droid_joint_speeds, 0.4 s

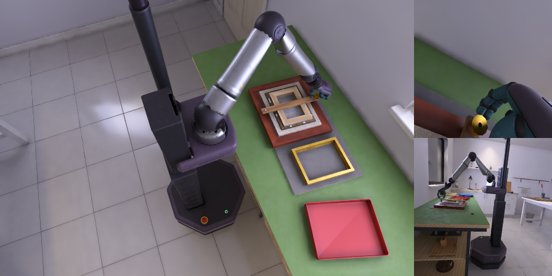R joints -25 55 -21 92 -5 3 35, 651 74 918, -1 1 -100, 97 -23 -1, 36, tips 15 21 124, 24 72 125, 7 72 126, -10 40 66, -21 39 60. Torso joints 781. Base. Camera -83 -459 1989, 12 43 -90, 94 -35 -4

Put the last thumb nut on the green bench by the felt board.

[-0.59, 0.44, -0.76, -0.37, 0.47, 0.94, 1.11, 0.63, 0.000, 0.000, 0.000, 0.000, 0.000, 0.000, 0.000, 0.000, 0.000, 0.000, 0.000, 0.000, 0.000, 0.000, 0.000, 0.002, 0.000, 0.000, 0.000]
